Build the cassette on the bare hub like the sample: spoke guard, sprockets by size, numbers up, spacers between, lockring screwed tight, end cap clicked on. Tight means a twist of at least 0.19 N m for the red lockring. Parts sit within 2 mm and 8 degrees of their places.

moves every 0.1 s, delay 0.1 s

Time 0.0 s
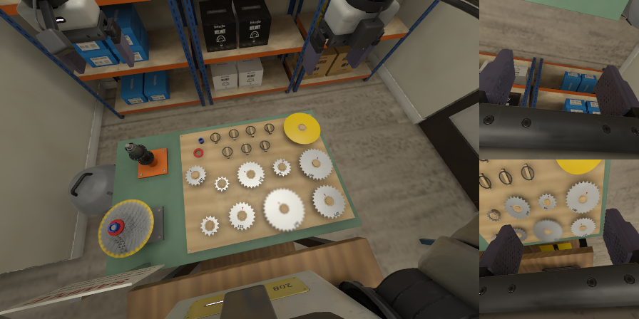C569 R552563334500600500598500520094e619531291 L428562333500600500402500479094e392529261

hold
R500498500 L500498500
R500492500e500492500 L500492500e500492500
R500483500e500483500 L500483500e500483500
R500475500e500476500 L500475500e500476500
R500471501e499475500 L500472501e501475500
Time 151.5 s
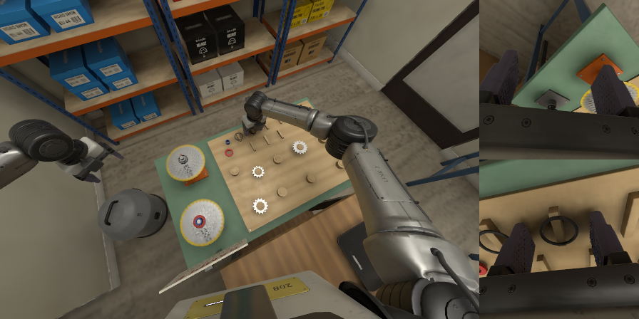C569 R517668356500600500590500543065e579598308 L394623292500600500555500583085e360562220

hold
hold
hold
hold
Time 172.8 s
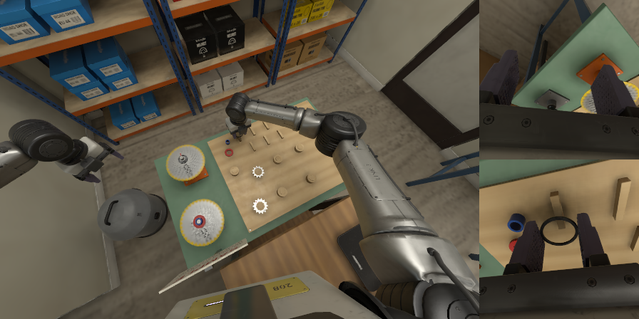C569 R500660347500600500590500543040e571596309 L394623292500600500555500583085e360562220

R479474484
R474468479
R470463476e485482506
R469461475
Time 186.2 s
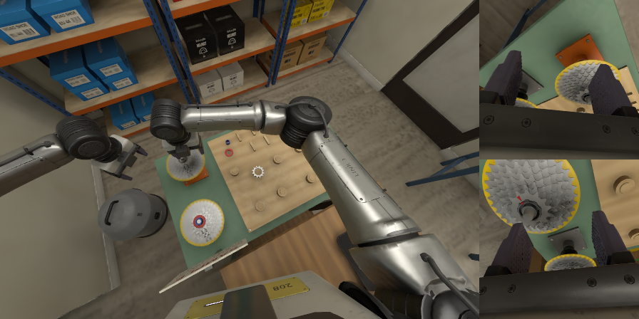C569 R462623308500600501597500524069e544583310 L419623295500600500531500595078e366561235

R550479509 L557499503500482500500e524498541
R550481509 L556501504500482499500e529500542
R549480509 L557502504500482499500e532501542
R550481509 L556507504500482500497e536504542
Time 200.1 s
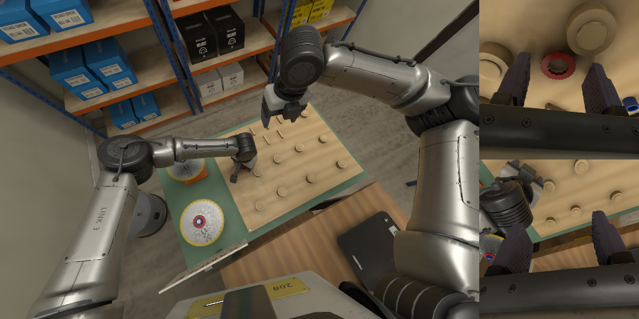C569 R529595321500600500597500523069e608564305 L506667311500600500416500554061e435590286

L500502500
hold
L500500501500500500470
L500500500
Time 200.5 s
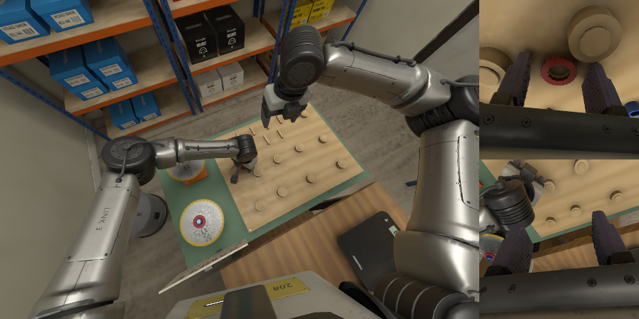C569 R529595321500600500597500523069e608564305 L506669311500600500416500554061e435591286

hold
hold
hold
hold
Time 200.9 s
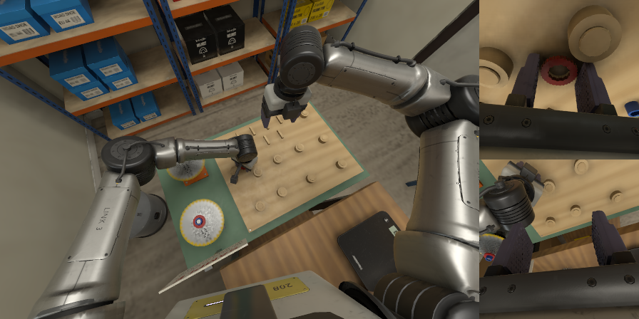C569 R529595321500600500597500523069e608564305 L506669311500600500416500555040e435591286

hold
hold
L500496500500500500490
L500488500
L500481500
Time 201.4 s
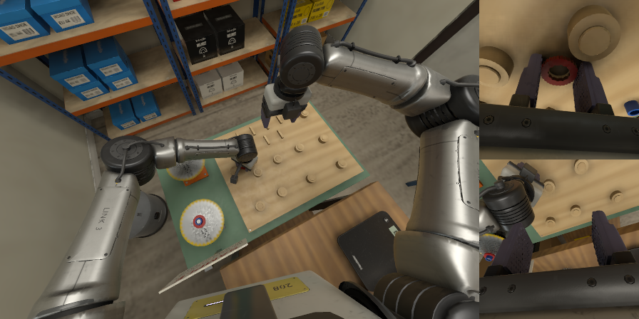C569 R529595321500600500597500523069e608564305 L506668311500600500416500554039e435591286

L500478500
L500483500
L500491500
hold
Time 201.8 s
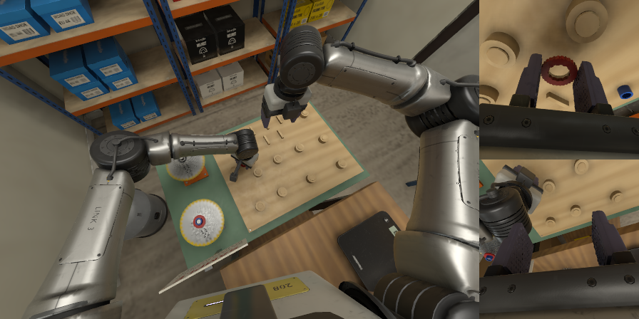C569 R529595321500600500597500523069e608564305 L506660311500600500416500555039e433587287

hold
L494493500e493493500
L486483499e484485500
L475471498e472477498
L468463497e465474495
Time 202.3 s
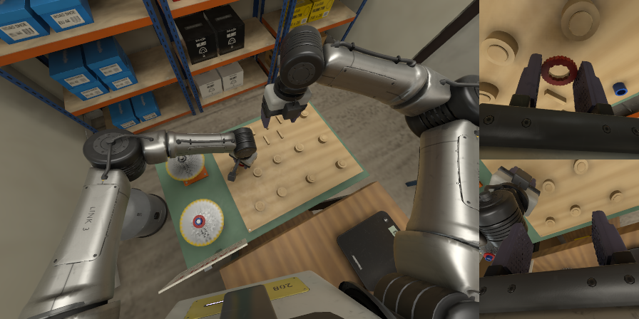C569 R529595321500600500597500523069e608564305 L504657311500600500416500555039e430584287

L464458497e461471492
L462457497e460470489
L459459497
L456463496
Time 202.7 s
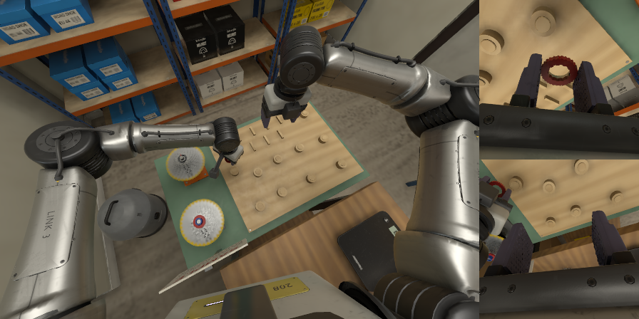C569 R529595321500600500597500523069e608564305 L490641309500600501416500554039e416572284

L452471496
L448479495
L445489495e457490470
L444497495e459493468
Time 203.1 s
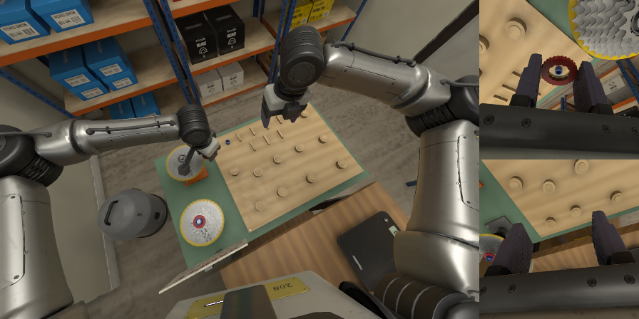C569 R529595321500600500597500524069e608564305 L471628307500600500416500555039e398565274

L452504496
L464508497
L481513498
L493515499500497500500
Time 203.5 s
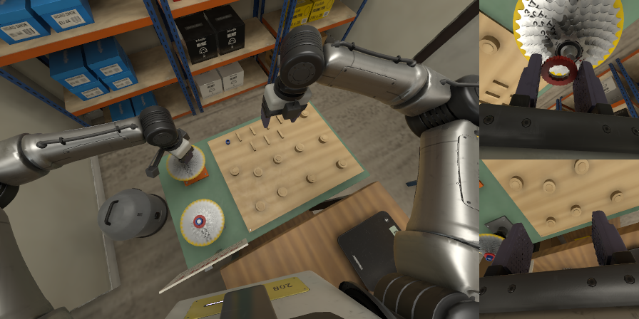C569 R529595321500600500597500523069e608564305 L451629305500600500416500555039e384564263

L499510500500479500500
L500504501500459500500e500504500
L500500501500449500500e500502500
L500500500500447500500
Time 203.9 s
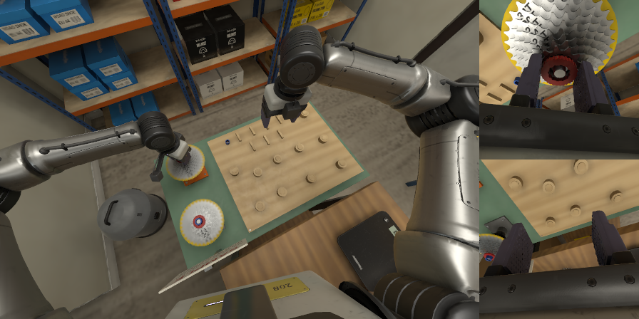C569 R529595321500600500597500523069e608564305 L449633305500600500404500529039e383566262

L501500500500447500500e500502500
L501500500500446500500
L500500501500446500500
L500500500500446500500e499503499
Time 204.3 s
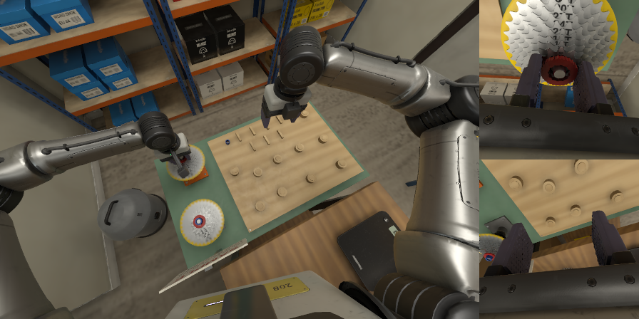C569 R529595321500600500597500523069e608564305 L450633305500600500410500455039e383568262

L500500499500446500500
L500500500500447500500
L500500500500446500500e499503499
L500500500500450500500
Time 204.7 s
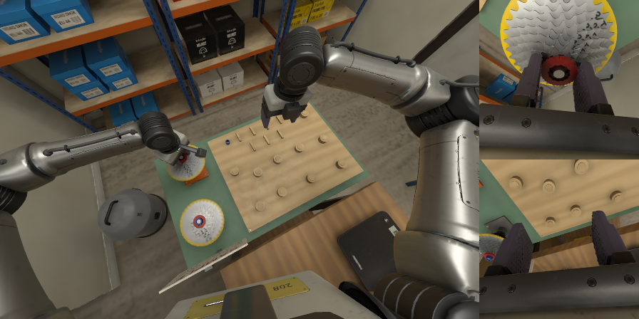C569 R529595321500600500597500523069e608564305 L449633305500600500466500406039e383569261

L500500500500468500500
L500500500500487500500
hold
hold
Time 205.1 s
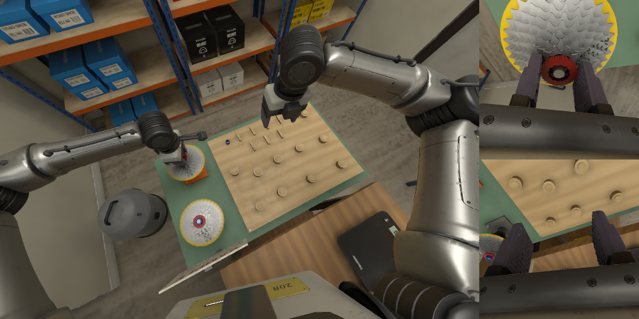C569 R529595321500600500597500523069e608564305 L449633305500600500513500401039e383570261

L500501500
L500502500
L500503500
L500503500
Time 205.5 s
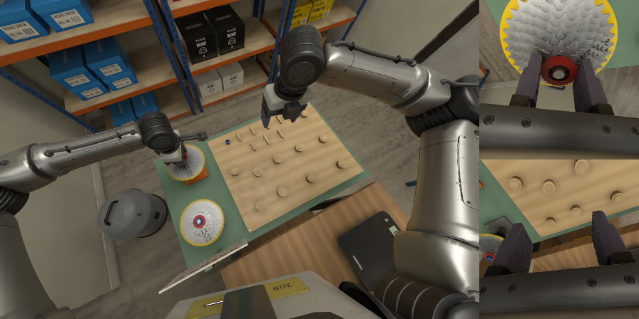C569 R529595321500600500597500523069e608564305 L449633305500600500513500401039e383570261

hold
L500502500500499500500
hold
hold
L500502500500523500500
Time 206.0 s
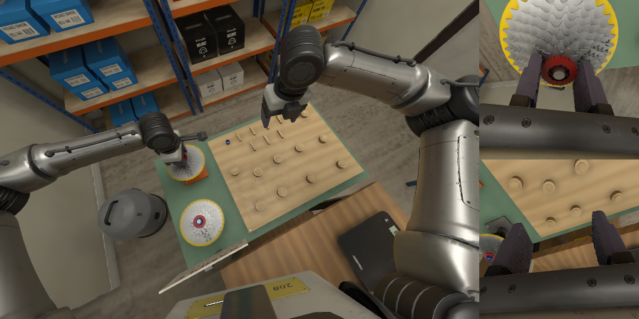C569 R529595321500600500597500523069e608564305 L449633305500600500514500401039e383570261

L500502500500546500500e501497501
L500502500500557500500
L500502500500558500500e500493501
L500502500500559500500
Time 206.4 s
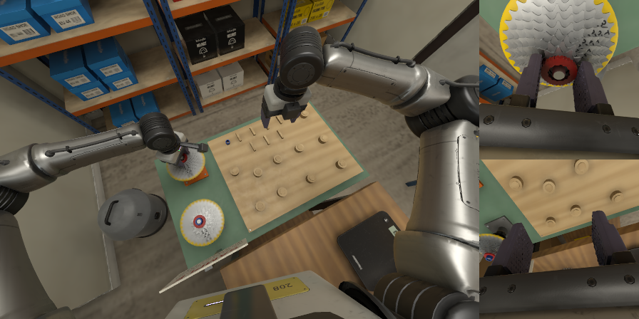C569 R529596321500600500597500523069e608565305 L449634305500600500465500406039e383570261

L500502500500559500500
L500502500500559500500
L500502500500558500500e501496501
L500502500500558500500
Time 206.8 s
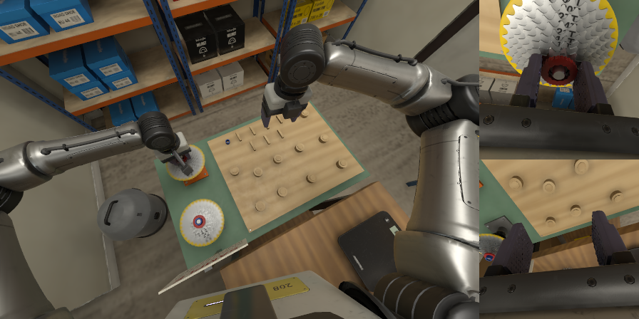C569 R529594321500600500597500523069e608564305 L449633305500600500407500462039e383567262

L500502501500559500500
L500502500500558500500e502496502
L500502500501558500500
L501502500500558500500
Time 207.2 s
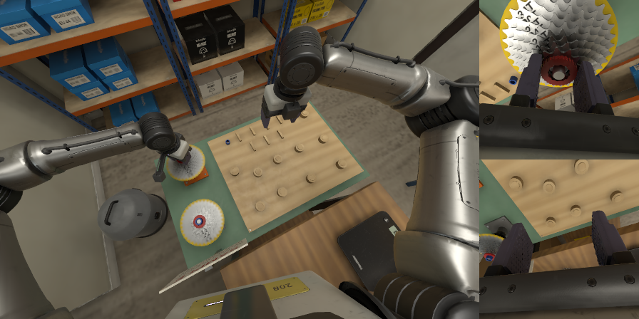C569 R529595321500600500597500523069e608564305 L449634305500600500409500541039e383566262

L501501500500558500500
L501501500500558500500e501496502
L501501500500559500500
L501501500500558500500
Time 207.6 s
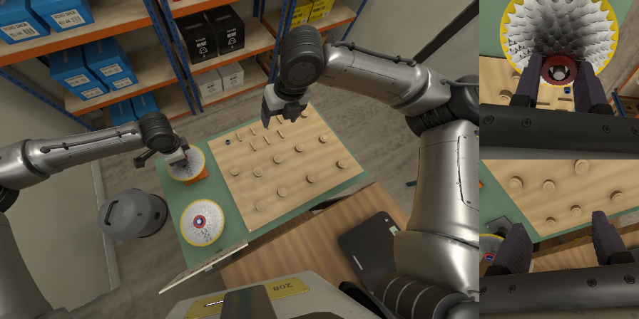C569 R529595321500600500597500523069e608564305 L449633305500600500468500595039e384565262

L501501500500558500500e500497500
L501501500500558500500
L501501500500558500500e501495501
L501501500500558500500
